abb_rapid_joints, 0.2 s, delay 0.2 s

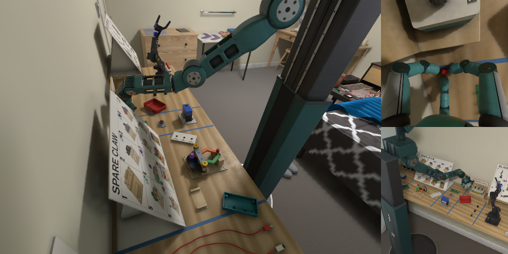R joints 6 43 40 -31 -39 -146, 680 -116 10, 12 -16 -98, -90 41 -18, 23, tips 0 -20 136, 18 10 137, -17 10 137. Torso joints 685. Base. Camera 405 629 565, -8 -76 -64, -100 7 5
MoveAbsJ [5.5,42.5,40.3,-30.6,-39.3,-146.3], vmax, fine, tool0;
g_MoveTo 23.4;
Set_thumb [0.0,-19.9,136.2];
Set_index [17.6,10.1,136.5];
Set_middle [-17.1,9.9,136.6];
Set_torso [684.8];
Set_base [0.0,0.0,0.0];

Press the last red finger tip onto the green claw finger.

MoveAbsJ [5.5,43.2,37.4,-32.1,-37.2,-144.4], vmax, fine, tool0;
g_MoveTo 23.9;
Set_thumb [0.0,-19.8,136.2];
Set_index [17.9,10.0,136.6];
Set_middle [-17.1,9.7,136.6];
